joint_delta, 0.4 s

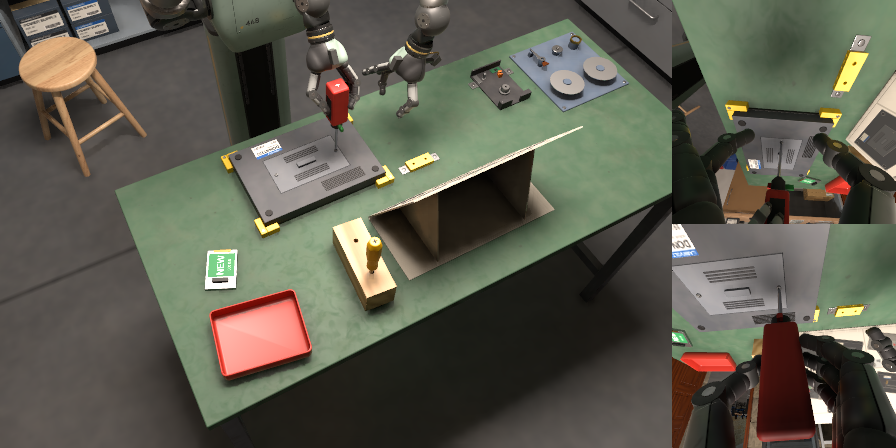R joints 143 4 -105 126 -68 9 122, 438 22 200, 54 -2 -84, 2 100 0, 36, tips 0 -28 144, 23 25 146, 0 25 146, -23 23 146. L joints 111 57 -93 123 -76 25 -18, 441 173 140, 0 -34 -94, 100 0 0, 65, tips 0 42 141, 23 -103 129, 0 -41 142, -23 -103 129. Torso joints 654. Base. Camera 1273 -429 1183, -47 25 -85, 46 89 1

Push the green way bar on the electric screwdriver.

R490497491502506492499485t500522493i500487497m500487497r500489497 L501499500498499501499501t500500500i500500500m500500501r500500500 T499 B500500500
